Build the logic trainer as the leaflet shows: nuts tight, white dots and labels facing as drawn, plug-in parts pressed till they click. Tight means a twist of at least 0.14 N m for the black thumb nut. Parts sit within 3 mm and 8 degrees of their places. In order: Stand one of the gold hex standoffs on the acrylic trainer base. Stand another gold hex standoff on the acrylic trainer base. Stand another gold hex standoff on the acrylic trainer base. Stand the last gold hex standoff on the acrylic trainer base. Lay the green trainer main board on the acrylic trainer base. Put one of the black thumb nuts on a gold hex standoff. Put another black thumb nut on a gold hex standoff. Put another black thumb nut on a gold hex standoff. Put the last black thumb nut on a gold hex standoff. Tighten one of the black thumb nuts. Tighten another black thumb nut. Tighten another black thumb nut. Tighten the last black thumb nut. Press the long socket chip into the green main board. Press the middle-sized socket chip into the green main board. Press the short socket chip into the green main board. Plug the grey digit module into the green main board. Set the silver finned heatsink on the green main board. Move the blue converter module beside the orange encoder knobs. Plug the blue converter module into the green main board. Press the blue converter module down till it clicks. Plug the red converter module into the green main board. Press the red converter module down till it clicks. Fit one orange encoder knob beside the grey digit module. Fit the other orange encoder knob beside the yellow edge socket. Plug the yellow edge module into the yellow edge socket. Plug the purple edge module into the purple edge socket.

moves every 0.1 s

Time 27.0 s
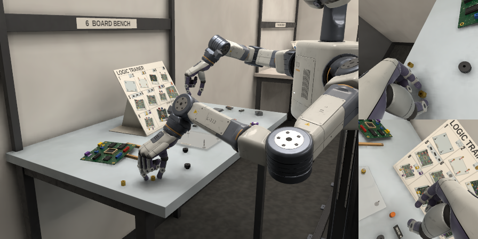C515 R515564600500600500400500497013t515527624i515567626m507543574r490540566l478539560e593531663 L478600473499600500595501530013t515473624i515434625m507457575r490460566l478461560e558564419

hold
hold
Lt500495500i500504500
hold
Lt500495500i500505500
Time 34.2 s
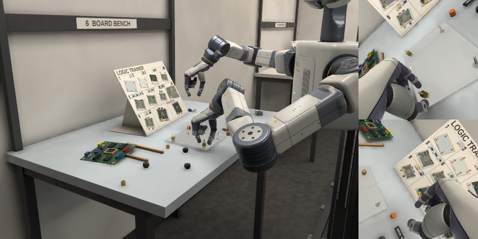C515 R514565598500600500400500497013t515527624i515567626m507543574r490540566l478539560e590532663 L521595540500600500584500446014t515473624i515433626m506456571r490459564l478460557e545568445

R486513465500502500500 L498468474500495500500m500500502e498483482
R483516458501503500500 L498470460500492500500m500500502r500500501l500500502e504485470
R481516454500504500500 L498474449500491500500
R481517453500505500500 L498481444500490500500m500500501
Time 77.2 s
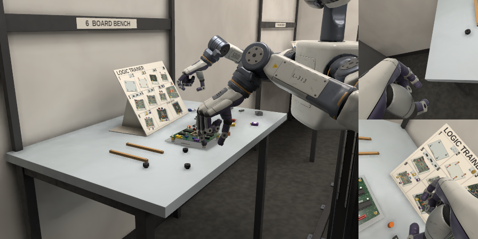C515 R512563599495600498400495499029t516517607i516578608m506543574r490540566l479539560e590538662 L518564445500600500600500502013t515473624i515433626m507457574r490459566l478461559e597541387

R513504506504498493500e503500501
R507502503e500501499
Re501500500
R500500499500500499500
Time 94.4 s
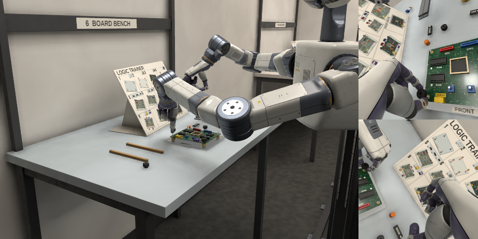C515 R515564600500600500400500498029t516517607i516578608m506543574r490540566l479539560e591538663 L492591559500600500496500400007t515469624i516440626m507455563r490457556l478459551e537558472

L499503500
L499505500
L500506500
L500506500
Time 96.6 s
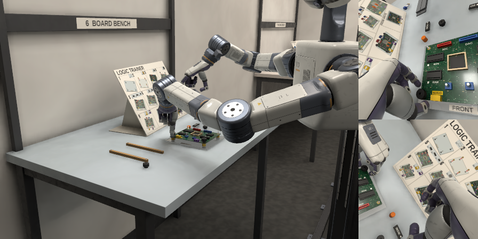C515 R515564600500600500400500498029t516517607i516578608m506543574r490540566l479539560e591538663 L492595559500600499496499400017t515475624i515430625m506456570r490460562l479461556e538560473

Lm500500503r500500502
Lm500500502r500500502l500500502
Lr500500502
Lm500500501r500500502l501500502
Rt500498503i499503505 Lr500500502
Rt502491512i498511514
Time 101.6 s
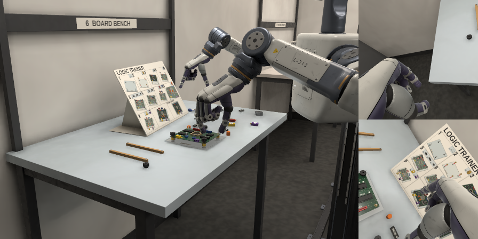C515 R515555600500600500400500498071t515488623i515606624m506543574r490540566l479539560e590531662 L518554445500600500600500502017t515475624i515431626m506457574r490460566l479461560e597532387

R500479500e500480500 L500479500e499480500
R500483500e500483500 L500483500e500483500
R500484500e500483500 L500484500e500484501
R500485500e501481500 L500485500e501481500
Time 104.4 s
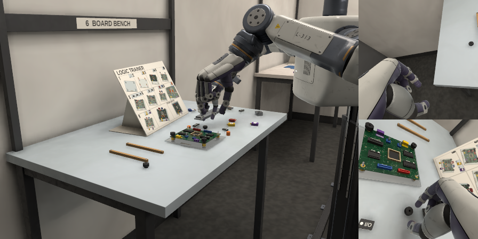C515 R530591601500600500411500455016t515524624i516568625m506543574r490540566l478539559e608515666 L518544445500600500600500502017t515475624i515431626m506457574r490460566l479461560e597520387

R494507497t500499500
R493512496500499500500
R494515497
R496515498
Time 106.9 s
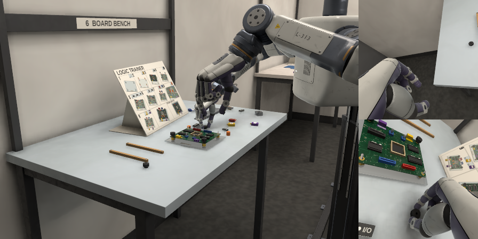C515 R527600600500600500411500454006t515531625i515561626m506544568r490540560l479540554e603521665 L518544445500600500600500502017t515475624i515431626m506457574r490460566l479461560e597520387

R500499500i501493498
R500491500r500502499l500501500
R498480499
R493468495
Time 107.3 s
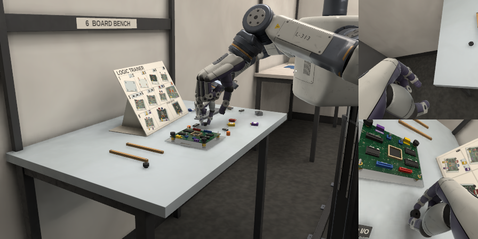C515 R527595599500600500411500454006t515531625i516561626m507544567r490542559l479541554e604520665 L518544445500600500600500502017t515475624i515431626m506457574r490460566l479461560e597520387

R487463489
R476470481
R467483473
R462496470500499500500e457532484
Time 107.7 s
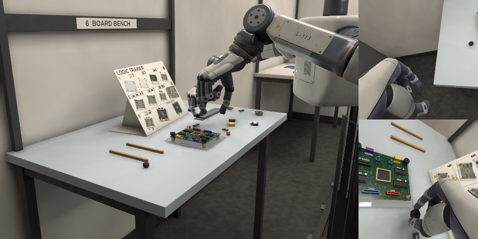C515 R516585591500600500411500454006t515531625i516561626m507544567r490542559l479541554e596525663 L518544445500600500600500502017t515475624i515431626m506457574r490460566l479461560e597520387

R465505473e460527482
R476513481
R488517490t501509497
R496513496t501510497i501492498m500501499l500500499
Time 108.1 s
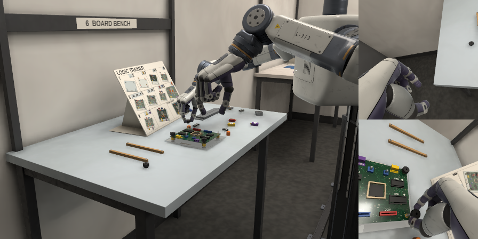C515 R508590584500600500412500453006t515531624i515561626m507544567r490542559l479541554e584534657 L518544445500600500600500502017t515475624i515431626m506457574r490460566l479461560e598519387

Rt501507498i501494498
hold
Rm500500501l500500501
hold
R500501500
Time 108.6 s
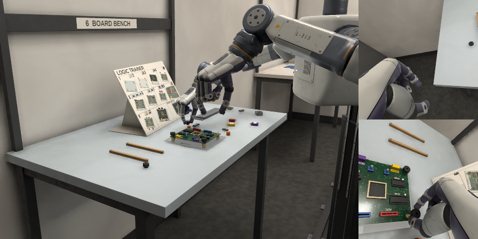C515 R507590584500600500412500453006t515532624i516562626m507545566r490542559l478541554e584535657 L518544445500600500600500502017t515475624i515431626m506457574r490460566l479461560e598519387

R500503499
R500505499
R500506499
R500506500
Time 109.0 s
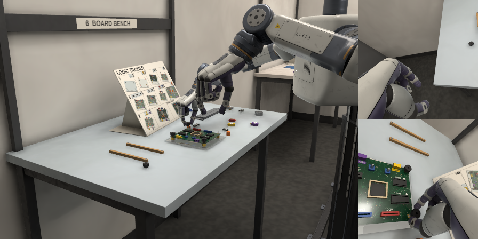C515 R508592583500600500412500453006t515532624i516562626m507545567r490542559l478541554e584536656 L518544445500600500600500502017t515475624i515431626m506457574r490460566l479461560e598519387

R501505500
R501506500
R500500500t501508498i501492498m500500499l501500499
Ri501491498r499500499
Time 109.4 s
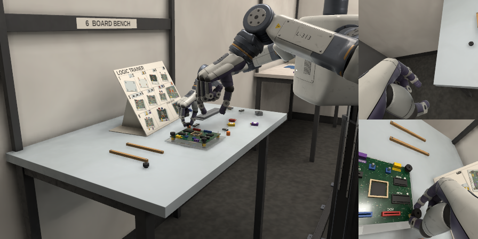C515 R507593583499600500412500453006t515532624i516561626m507545567r490542559l478541554e584536656 L518544445500600500600500502017t515475624i515431626m506457574r490460566l479461560e598519387

Rm500500498
Rr500500499l500500499
hold
hold
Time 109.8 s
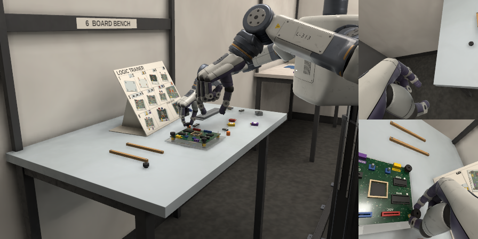C515 R507592583500600500412500453006t515532624i515561626m507545565r490542558l478541552e584536656 L518544445500600500600500502017t515475624i515431626m506457574r490460566l479461560e598519387

Rt501506498i501494498
R501499500m500500501l500500501
R501498500t501506499r500500501
Rm500500502
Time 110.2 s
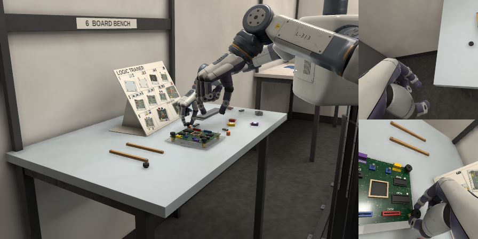C515 R508592583500600500412500453006t515531624i516561626m507545565r490542558l478541553e584536657 L518544445500600500600500502017t515475624i515431626m506457574r490460566l479461560e598519387

R500499500499500499500
R501502500
R500504500500500500500
R500506500
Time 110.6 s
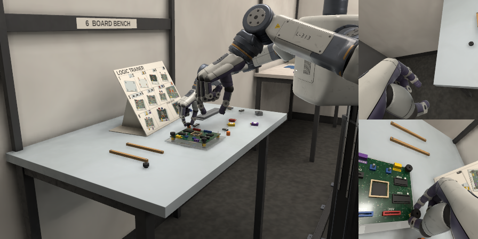C515 R508593583500600500412500453006t515531625i516561626m507545567r490542559l478541553e584536657 L518544445500600500600500502017t515475624i515431626m506457574r490460566l479461560e598519387

R500506500
R500506500
R500505500
R500503501
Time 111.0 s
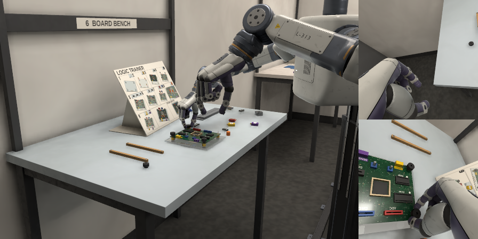C515 R508595583500600500412500453006t516531625i516561626m507545567r490542559l478541553e584537656 L518544445500600500600500502017t515475624i515431626m506457574r490460566l479461560e598519387

R500502501
Rt500508498i501493498
Rt500509498i501491498m500500499
Rt500510497m500500498r500500499l500500499
Rt500505499i500496499m500500499
Rt500499500i500500499m500500501r500500501l500500501
Rt500497500i500502500r500500501l500500501
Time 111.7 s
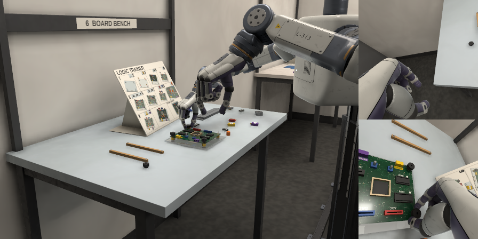C515 R508595583500600500412500453007t516531625i515562625m507545566r490542559l478541553e584537656 L518544445500600500600500502017t515475624i515431626m506457574r490460566l479461560e598519387

Rt500495500i500504500
Rt500493500i500507500m500500502r500500502l500500501
Rt500495500i500507500l500500502
Rt499498500i499506500m499501503
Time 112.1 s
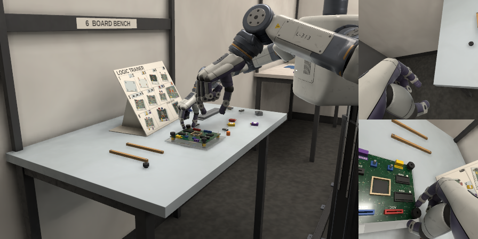C515 R508595583500600500412500453017t516524625i515569625m507545568r490542561l478541555e584537656 L518544445500600500600500502017t515475624i515431626m506457574r490460566l479461560e598519387

Ri499504500m499500502r500500502
Ri499502500m500500502l501500502
Ri500499500m500500502r500500502
Ri500497500m500500502r500500502
Rm500500502l500500501
Rm500500502r500500502
R500497500t500499500i500501500r500499501l500499501
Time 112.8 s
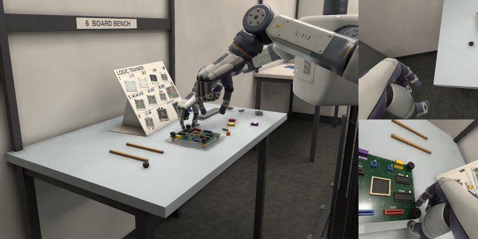C515 R508595583500600500412500453017t515524625i515570626m506544572r490542564l478541558e584537656 L518544445500600500600500502017t515475624i515431626m506457574r490460566l479461560e598519387

R500489498i500501500m500500501r500499501
R497480494500499500500m500499501r500499501
R491477479500496500500l501500501
R485480464500494500500m500499501
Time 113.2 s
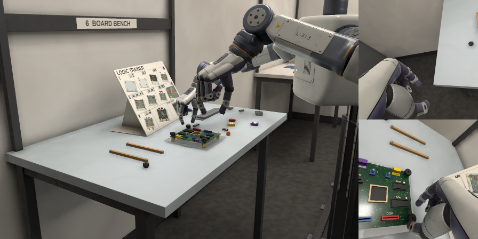C515 R507589580500600500413500452018t515523625i515571626m506544574r490541565l478540559e581537655 L518544445500600500600500502017t515475624i515431626m506457574r490460566l479461560e598519387

R480487453500492500500l500499501
R478493450500492500500
R478498449500491500500
R479499449500491500500e461510463
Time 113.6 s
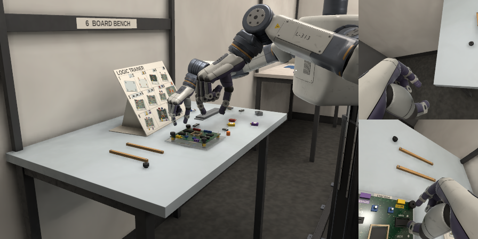C515 R498585560500600500419500442018t515524625i515571626m506543574r490540566l478539560e565543642 L518544445500600500600500502017t515475624i515431626m506457574r490460566l479461560e597519387

R479500449500491500500e463506461
R478500449500490500500
R478500448500490500500
R478500448500491501500
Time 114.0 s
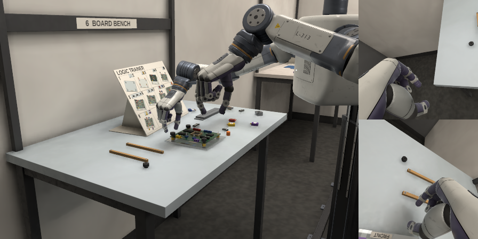C515 R490585539501600500428501431018t515524625i515571626m506543574r490540566l478539560e551546625 L518544445500600500600500502017t515475624i515431626m506457574r490460566l479461560e598519387

R478499449499491501500
R478500449499491501500
R478500449500491501500
R479502450500491501500
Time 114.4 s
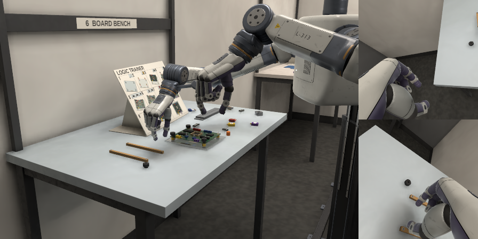C515 R481585518501600500437500422018t515524625i515571626m506543574r490540566l478539560e541545605 L518544445500600500600500502017t515475624i515431626m506457574r490460566l479461560e598519387

R480504452500492500500
R482509457499494500500
R487514471499496501500
R493517484500497501500
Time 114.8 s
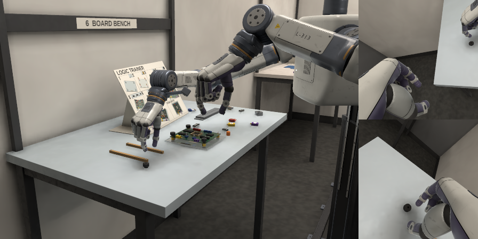C515 R474588501501600500445500417018t515524625i515571626m506543574r490540566l478539560e537544586 L518544445500600500600500502017t515475624i515431626m506457574r490460566l479461560e598519387

R497512495500499501500
hold
hold
hold
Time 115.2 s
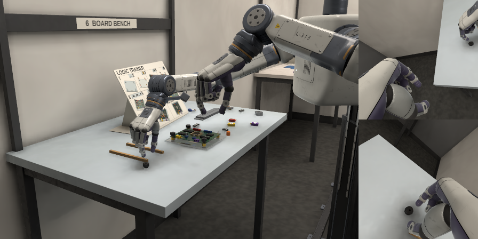C515 R473591499500600500446500416018t515524625i515571626m506543574r490540566l478539560e537545583 L518544445500600500600500502017t515475624i515431626m506457574r490460566l479461560e598519387

R500501499
R498505496
R496510493
R495513493
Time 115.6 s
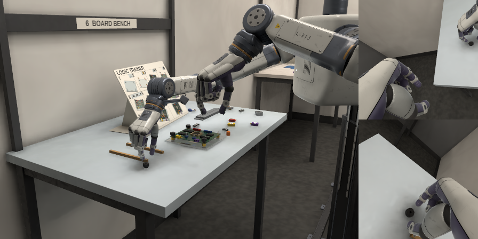C515 R472594497500600500446500416018t515524625i515571626m506543574r490540566l478539560e537545581 L518544445500600500600500502017t515475624i515431626m506457574r490460566l479461560e598519387

R496515495
R498515497e501502495
R499514499
R500509500
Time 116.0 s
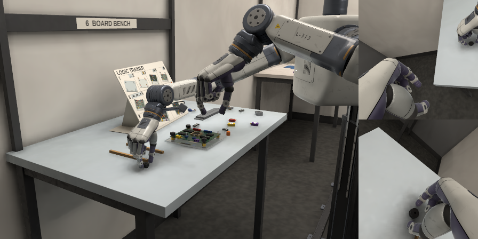C515 R472600496500600500446500416018t515524625i515571626m506543574r490540566l478539560e538546578 L518544445500600500600500502017t515475624i515431626m506457574r490460566l479461560e598519387

hold
R500500500
hold
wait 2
Rt500506500i500494500
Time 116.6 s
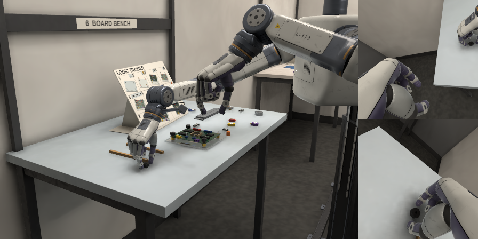C515 R472600496500600500446500416018t515524625i515570626m506543574r490540566l478539560e538547578 L518544445500600500600500502017t515475624i515431626m506457574r490460566l479461560e598519387

hold
Rt500506500i500494500
Rt500505500i500494500
Rt500505500i500494500
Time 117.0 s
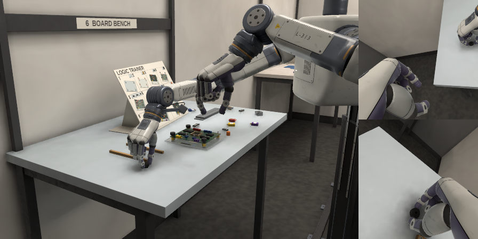C515 R472600496500600500446500416007t515531625i515563626m506543574r490540566l478539560e538547578 L518544445500600500600500502017t515475624i515431626m506457574r490460566l479461560e598519387

Rt500505500i501493500
Rt501504498i501495498
Rt501508497i502491497m500500498r500500498l501501498
Rt501513495i502488495m500500497r500500497
